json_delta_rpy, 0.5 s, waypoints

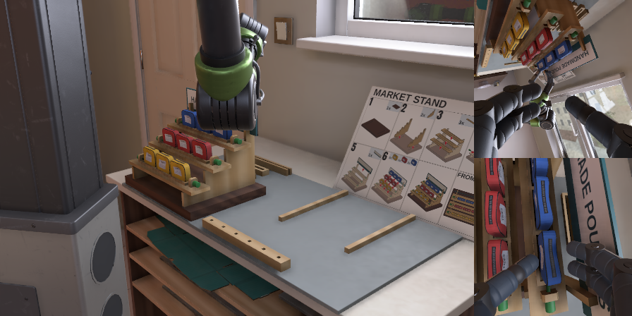R 606 -88 1082, 50 18 -85, 74 -61 30, 29, tips 0 -24 145, 12 22 147, -12 23 147. L 629 305 1174, 11 -92 -38, 91 -6 41, 25, tips 0 22 146, 12 -20 147, -12 -20 147. Base. Camera -649 -429 1419, 92 22 -33, 23 -97 -3

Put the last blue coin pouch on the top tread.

{"right": {"position": {"x": -128.0, "y": -18.7, "z": 47.3}, "rotation": {"roll": 8.7, "pitch": -23.7, "yaw": 13.8}, "grip": 0.24, "index": {"index_x": 0.0, "index_y": 0.2, "index_z": 0.0}, "middle": {"middle_x": 0.0, "middle_y": 0.2, "middle_z": 0.0}}, "left": {"position": {"x": -0.7, "y": -0.6, "z": 0.6}, "thumb": {"thumb_x": 0.0, "thumb_y": 0.3, "thumb_z": 0.3}, "index": {"index_x": 0.0, "index_y": 0.1, "index_z": 0.1}, "middle": {"middle_x": 0.0, "middle_y": 0.1, "middle_z": 0.1}}, "base": {"forward": 0.2, "left": 0.3, "turn_left": 0.0}}
